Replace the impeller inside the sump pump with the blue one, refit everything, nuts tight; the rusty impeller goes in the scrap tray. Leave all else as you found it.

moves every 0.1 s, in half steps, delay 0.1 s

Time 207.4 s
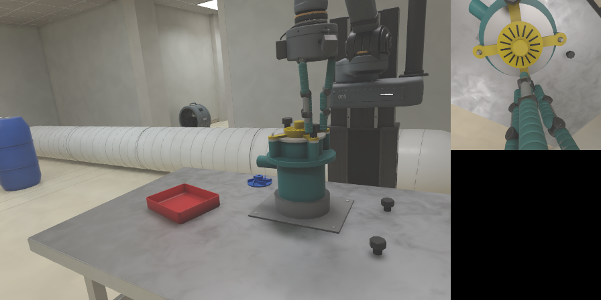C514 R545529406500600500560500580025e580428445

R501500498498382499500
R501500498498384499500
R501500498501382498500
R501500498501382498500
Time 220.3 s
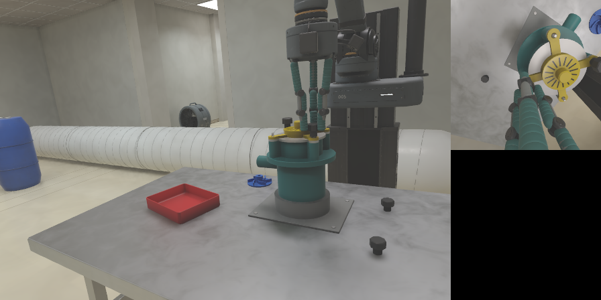C514 R545528406499600500428499570025e576426448

R501500498501382498500
R500500500501380498500
R500500500501382498500
R500500500501382498500
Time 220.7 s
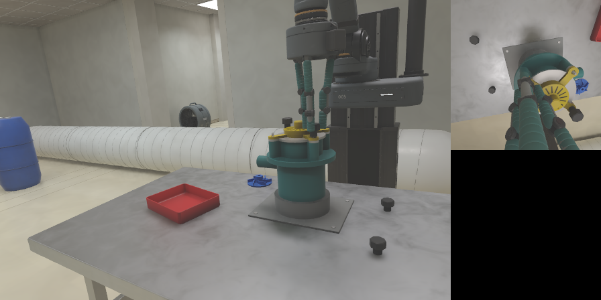C514 R545528406499600499401499487025e573425450

R500500500501382498500
R500500500501382498500
R500500500501384498500
R500500500501398498500
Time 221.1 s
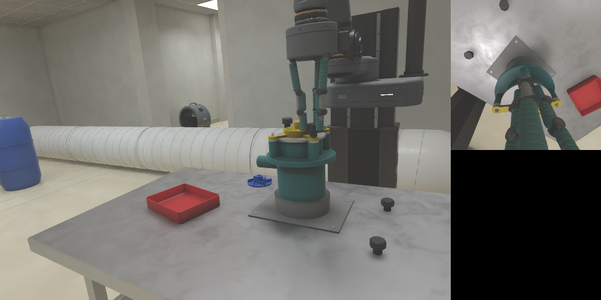C514 R545528406500600499458499409025e570426452

R500500500500420500500
R498500499500454500500
R498500499500484500500
hold
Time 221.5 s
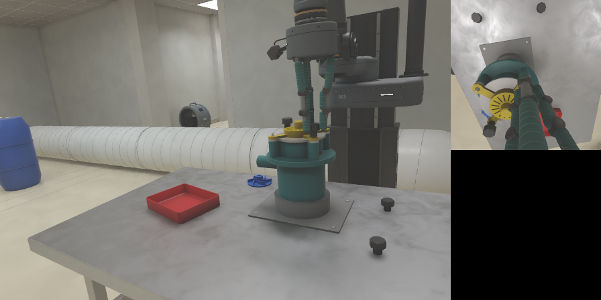C514 R545528406500600500505500400025e569426452

hold
R498500499500508500510
R498500499500522500508e508498493
R500500500502560501500
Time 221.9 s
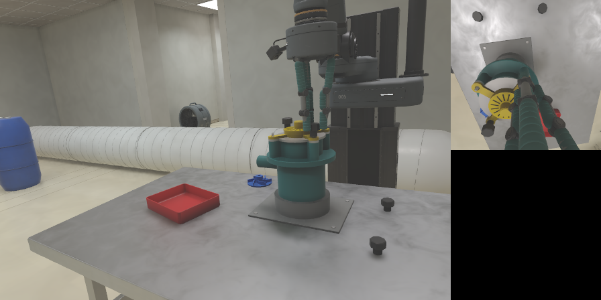C514 R545528406500600500504500400026e569426452

R502500501502598501500
R502500501500614500500
R500500500500618500500
R500500500502618501500
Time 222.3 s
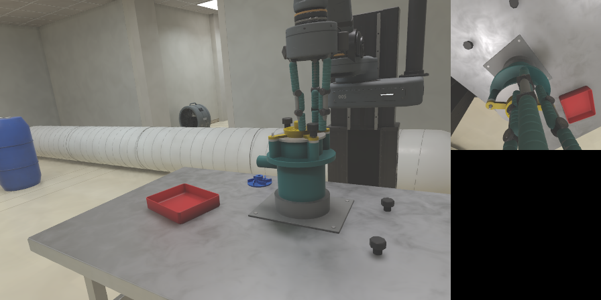C514 R545528406500600500444500417033e571426451

R500500500502618501500
R500500500500620500500
R500500500500620500500
R500500500502618501500
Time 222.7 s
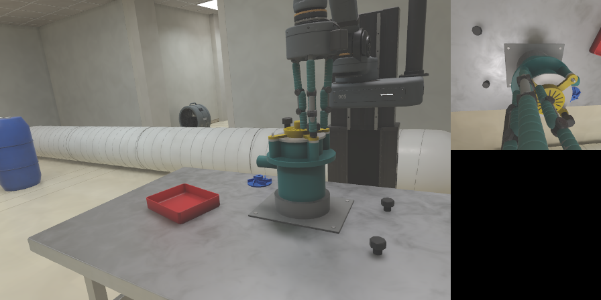C514 R545528406500600500400500492033e573426449

R501500498502616501500
R500500500499618502500
R502500501499618502500
R502500501502618501500
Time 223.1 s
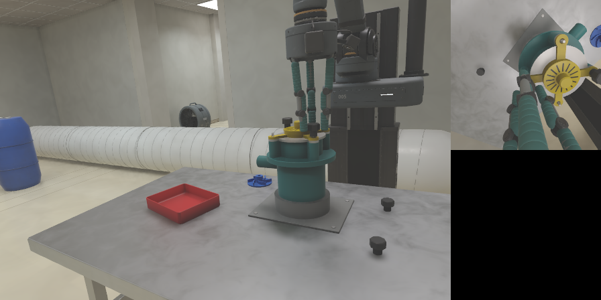C514 R545528406500600500432500573033e576426448

R500500500502618501500
R498500499502618501500
R500498500500618500500
R500500500499618502500
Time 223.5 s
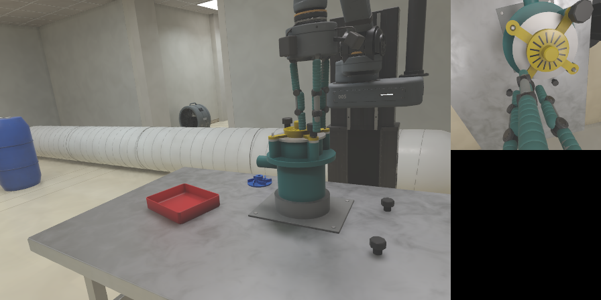C514 R545528406500600500514500599033e578427446

R500500500501618503500
R500500500502620501500
R500500500502620501500
R500500500500618500500
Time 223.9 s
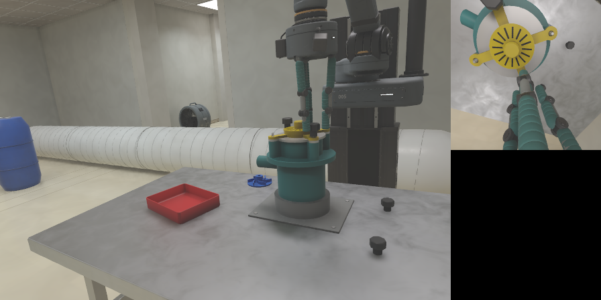C514 R545528406500600500586500550033e580428445

R500500500500616500500
R500500500502602501500
R500500500502580501500
R500500500500546500500
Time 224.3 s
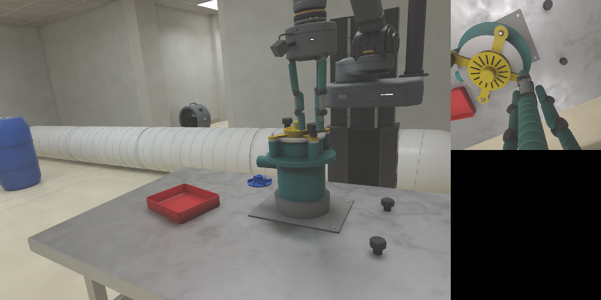C514 R545528406500600500595500468033e582429444

R500500500500516500500
R500500500
hold
R500500500500498500483
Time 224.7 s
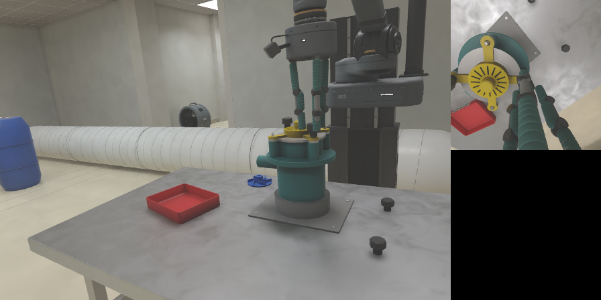C514 R545528406500600500586500449033e582429444

R500500500500492500500
R500500500500480500500
R500500500500442500500
R503500499500402500500
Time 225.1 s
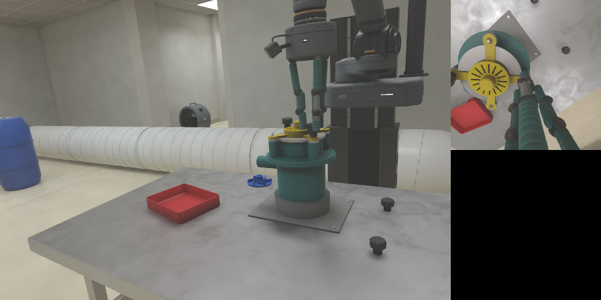C514 R545528406500600500590500455026e582429444

R503500499498384499500
R503500499498382499500
R503500499500382500500
R503500499501382498500
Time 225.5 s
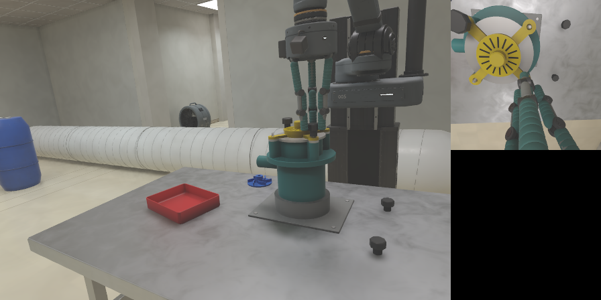C514 R545528406499600500594500534025e581428445

R502500501499380497500
R502500501499380497500
R502500501501382498500
R502500501499382497500
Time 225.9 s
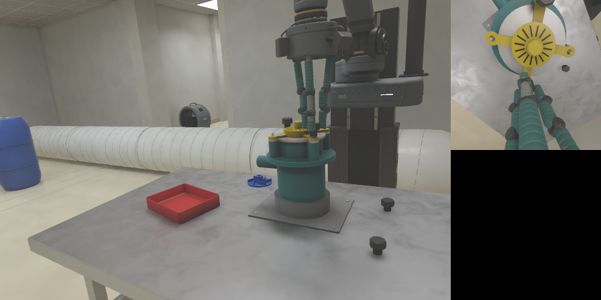C514 R545528406499600500532500595025e579427446

R500500500499382497500
R500500500501382498500
R500500500501382498500
R500500500501382498500
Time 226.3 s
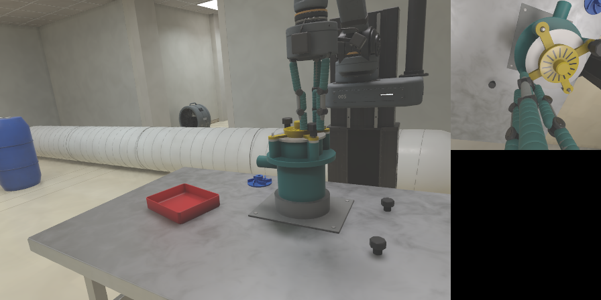C514 R545528406499600500446500584025e576426448

R500500500501382498500
R500500500501382498500
R500500500501382498500
R498500499501380498500
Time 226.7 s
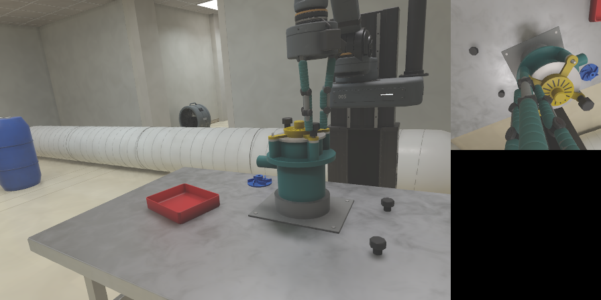C514 R545528406499600500401499510025e574425449

R498500499501380498500
R498502499501382498500
R498502499500384500500
R499502497500384500500
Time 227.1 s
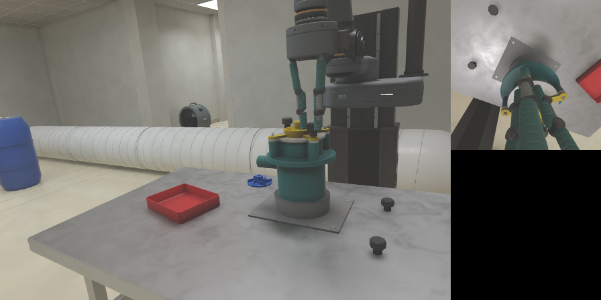C514 R545528406500600500430500428025e571426451

R499502497501398498500
R499502497501420498500
R499502497500454500500
hold
